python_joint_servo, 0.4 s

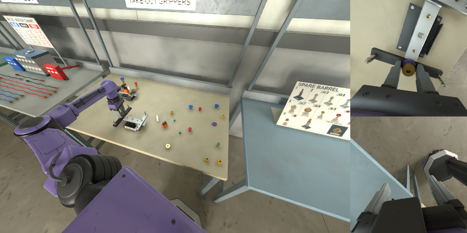R joints 145 106 53 126 32 143 -108, 351 -430 222, 0 0 -100, -97 25 0, 94. L joints 116 101 58 85 -64 -100 131, 359 650 87, 0 0 -100, -90 -43 0, 37. Torso joints 735. Base. Head 34 48. Camera 115 44 668, 55 37 -75, 56 -83 0
right.servo_j([2.526, 1.849, 0.917, 2.194, 0.560, 2.497, -1.883])
right.gripper.move(0.094)
left.servo_j([2.023, 1.770, 1.004, 1.476, -1.114, -1.738, 2.290])
left.gripper.move(0.037)
torso.move(0.735)
base.move(0.000, 0.000, 0.000)
head.move(0.597, 0.844)

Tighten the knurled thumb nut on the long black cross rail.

right.servo_j([2.525, 1.850, 0.918, 2.194, 0.559, 2.498, -1.884])
left.servo_j([2.060, 1.781, 0.979, 1.483, -1.122, -1.749, 2.308])
left.gripper.move(0.000)
